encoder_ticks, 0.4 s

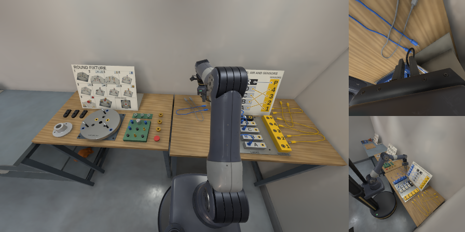R joints -4 53 53 -13 81 -60, 627 -9 106, -9 -23 -97, 92 -38 1, 15. Torso joints 502. Base. Camera 18 158 662, 63 4 -78, 6 -100 0
2001,2648,2649,1899,2968,1361,15,502,0,0,2048

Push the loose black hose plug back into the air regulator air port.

2001,2649,2647,1898,2970,1362,2,502,0,0,2048
